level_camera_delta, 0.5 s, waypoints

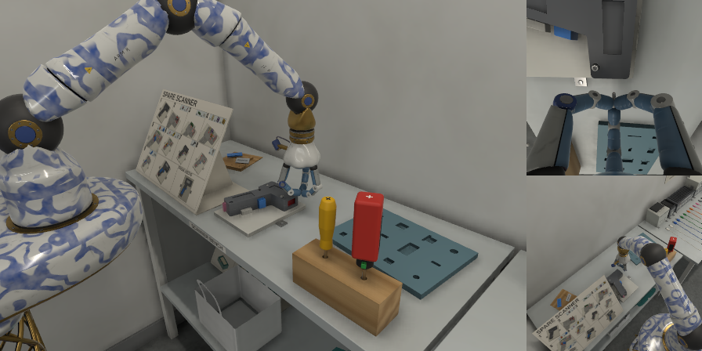R 78 441 836, -1 100 1, 98 0 20, 3, tips 0 -9 132, 8 4 132, -8 5 132. Base. Camera 1303, -2 42 91, 100 5 0

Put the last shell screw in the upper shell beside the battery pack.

R471499498500562501497t500501499i497498498m505497497 B500500500
